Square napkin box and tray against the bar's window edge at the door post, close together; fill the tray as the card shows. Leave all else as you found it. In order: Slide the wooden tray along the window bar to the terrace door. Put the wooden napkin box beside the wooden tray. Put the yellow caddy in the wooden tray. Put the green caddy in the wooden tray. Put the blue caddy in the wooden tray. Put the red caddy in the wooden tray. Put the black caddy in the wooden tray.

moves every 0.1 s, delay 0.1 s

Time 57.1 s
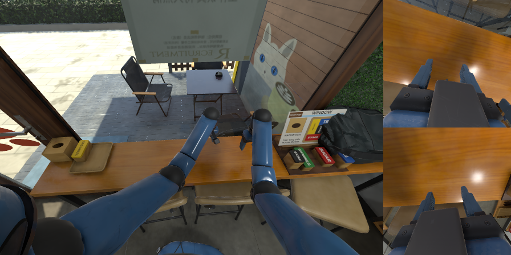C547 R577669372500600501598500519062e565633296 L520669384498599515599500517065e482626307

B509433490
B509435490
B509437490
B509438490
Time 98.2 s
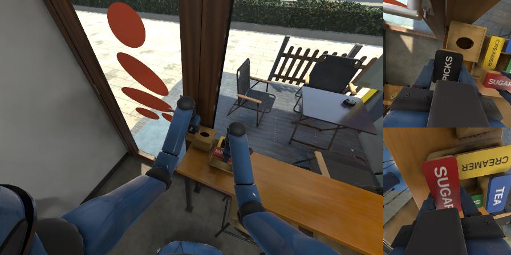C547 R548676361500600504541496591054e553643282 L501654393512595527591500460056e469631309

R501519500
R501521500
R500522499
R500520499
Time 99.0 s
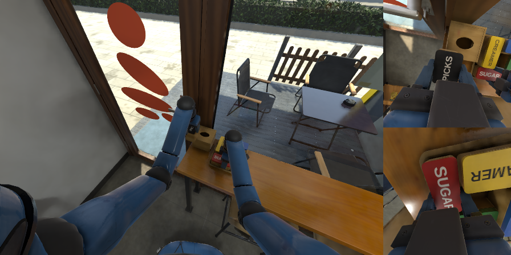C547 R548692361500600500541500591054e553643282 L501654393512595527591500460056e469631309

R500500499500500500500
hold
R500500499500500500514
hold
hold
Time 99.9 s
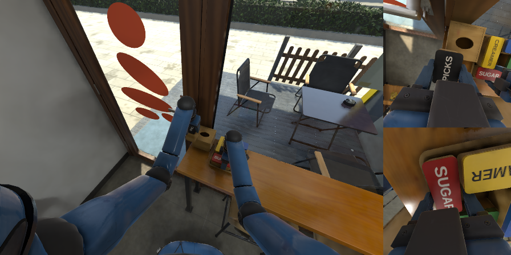C547 R548692361500600500541500591068e553644282 L502654393512595527591500460056e469631309

R508470495503511503500 L538500487
R515465491506517504500 L548500484
R522465486508522505500 L552501482
R528471482509524506500 L553502482500501500500
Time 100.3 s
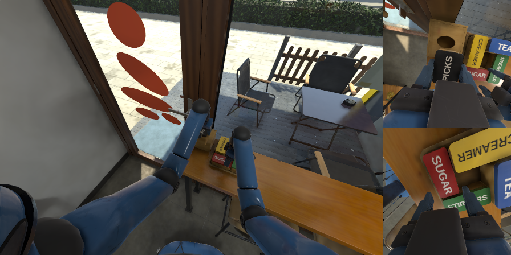C547 R553678358496600507558496582068e555645279 L519654388512596527591500460056e477630307

R533481479507525506500 L552502482
R536491476505524505500 L551502483
R536497476503523505500 L550504484499500500500
R534500477501521504500 L547504485
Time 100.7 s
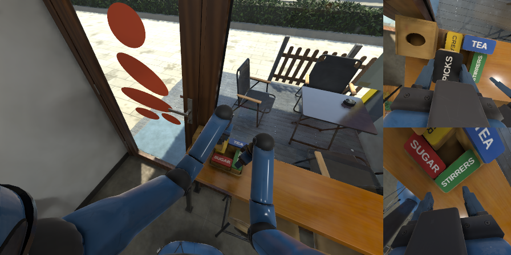C547 R567671349493598520584495555068e560650269 L542656381511596527591501459056e488626305

R527500482500516503500 L538504487
R519500488500511502500 L527503491
R509500494500506501500 L513501495
hold
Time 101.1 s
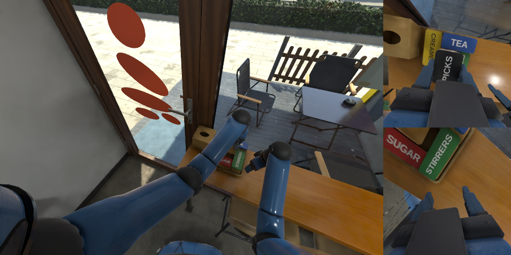C547 R578671342492597522594499535068e562651262 L557658376511596526591501459056e497620303

R499499500
hold
L500499500
hold
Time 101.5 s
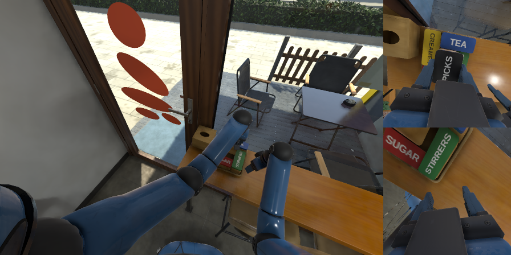C547 R578671342493597522594499534068e563652262 L557658376512596526591500459056e498620303

L501501499
L500505498
L499510498
L499514500
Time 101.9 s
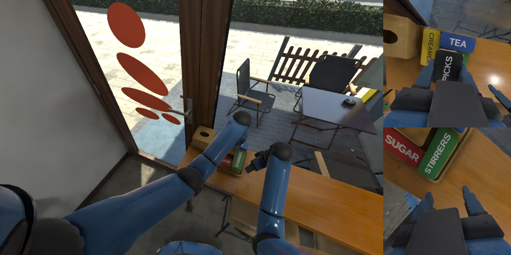C547 R578671342493597522594499534068e562652262 L557660375511596526591500459056e497620303

L499517501
L499518501
L500519500
L500520500
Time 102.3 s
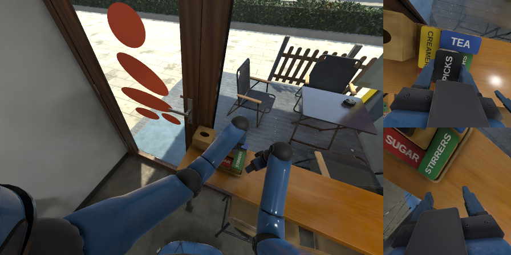C547 R578671342493597522594499534068e562652262 L557667376511596526591500459056e497621302

L500520499
L500518499
L500515500
L500512500
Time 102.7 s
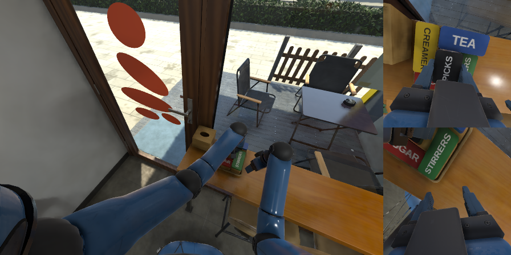C547 R578671342493597522594499534068e562652262 L557676376511596526591500459056e496622302

L499507500
L500502499
L500500499
hold
hold
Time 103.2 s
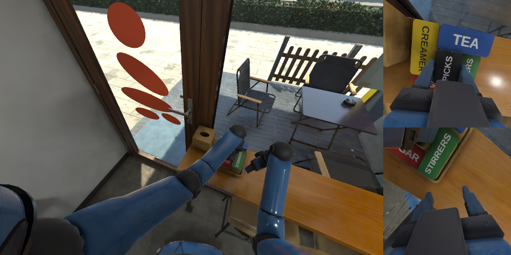C547 R578671342493597522594499534068e562652262 L557679376512596526591500459056e496622302

L500500500500500500514
hold
hold
hold
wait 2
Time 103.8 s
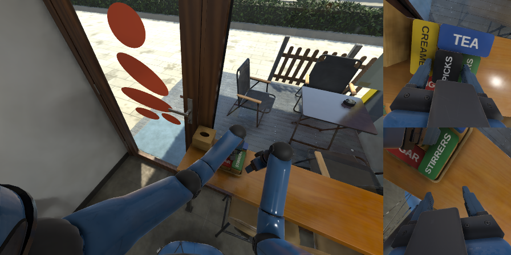C547 R578671342493597522594499534068e562652262 L557679376512596526591500459070e496622302

L499494500
L499484499
L496473499500499500500
L490466497500498500500
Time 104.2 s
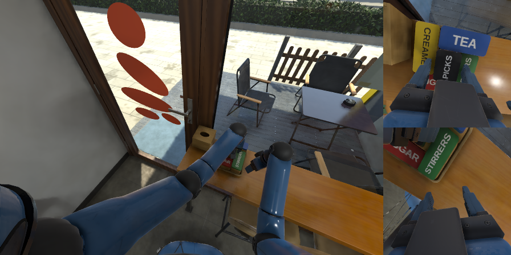C547 R578671342493597522594499534068e562652262 L557675375512596526591500459070e496622301

L478469495501496499500
L465481493501494499500
L456491491501492500500
L452497490501491500500
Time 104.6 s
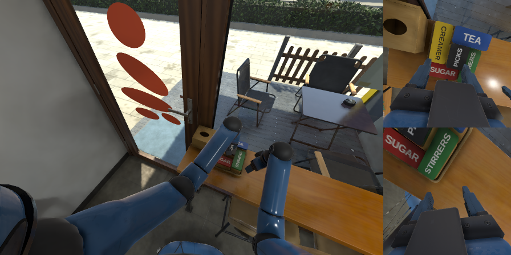C547 R578671342493597522594499534068e562652262 L546663373511595529594499466070e490629299

L451500490501491500500
L451501490501491500500
L453501490501491500500
L456501491501492500500
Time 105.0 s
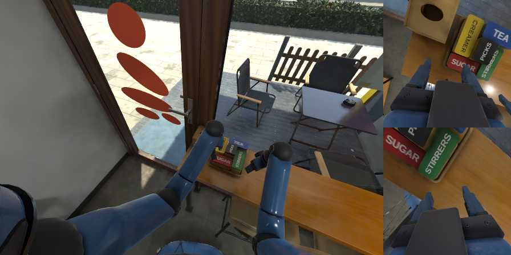C547 R578671342493597522594499534068e563652262 L525663369508595532598499479070e479639292

L461501492501493501500
L471501494501494501500
L482501496
L492501498500498500500
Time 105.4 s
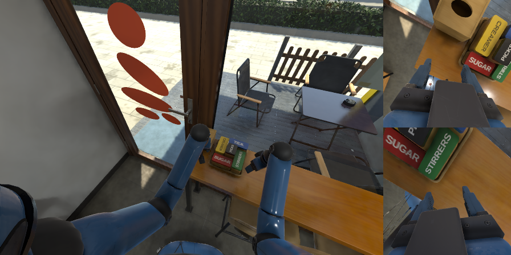C547 R578671342493597522594499534068e563652262 L510663366505594534599500488070e471645286

L499500500
hold
hold
hold
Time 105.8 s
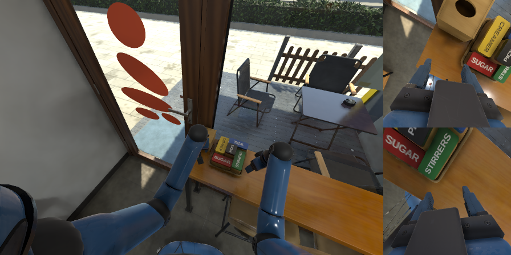C547 R578671342493597522594499534068e562652262 L509663365504594534599499489070e469645285

hold
hold
hold
hold
